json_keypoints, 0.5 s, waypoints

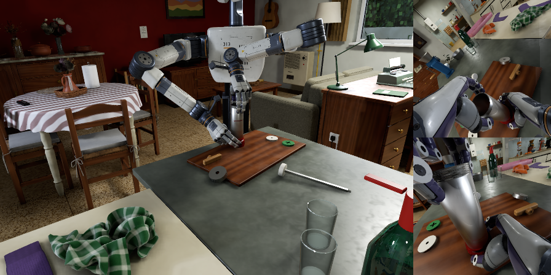R 429 -7 35, -13 73 -67, 99 17 0, 57, tips 14 11 124, 24 83 125, 6 83 125, -10 43 56, -22 41 51. L 429 -1 188, 0 -2 -100, -95 -30 0, 58, tips 15 -10 124, 23 -83 125, 6 -84 125, -10 -40 66, -21 -39 60. Base. Camera 1582 -23 519, -92 -9 -37, -8 100 -4
{"right": {"points": [443.7, -95.5, 115.3, 390.8, -13.9, 35.3, 466.4, -0.8, 35.3], "thumb": [14.4, 11.0, 124.3], "index": [24.0, 82.9, 125.4], "middle": [6.3, 82.7, 125.4], "ring": [-9.7, 42.7, 55.8], "little": [-21.8, 41.4, 50.7]}, "left": {"points": [429.0, 0.8, 307.5, 392.1, -13.4, 187.6, 466.8, 10.4, 187.4], "thumb": [14.9, -10.2, 124.4], "index": [23.5, -83.4, 125.3], "middle": [6.0, -83.8, 125.5], "ring": [-9.8, -40.1, 66.1], "little": [-21.1, -38.8, 59.9]}, "base": [0.0, 0.0, 0.000]}

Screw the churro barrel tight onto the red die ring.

{"right": {"points": [443.6, -95.4, 115.5, 398.1, -12.5, 35.4, 459.1, -1.9, 35.6], "thumb": [16.8, 54.0, 112.3], "index": [21.8, 59.1, 121.4], "middle": [6.3, 60.5, 120.1], "ring": [-9.9, 42.5, 55.9], "little": [-21.3, 41.0, 51.6]}, "left": {"points": [427.5, -0.2, 307.6, 406.2, -27.3, 187.7, 450.5, 24.9, 187.6], "thumb": [14.7, -11.6, 124.5], "index": [24.0, -75.9, 125.3], "middle": [5.9, -76.0, 125.6], "ring": [-9.9, -40.3, 65.4], "little": [-20.9, -38.7, 59.9]}, "base": [0.0, -0.1, 0.000]}
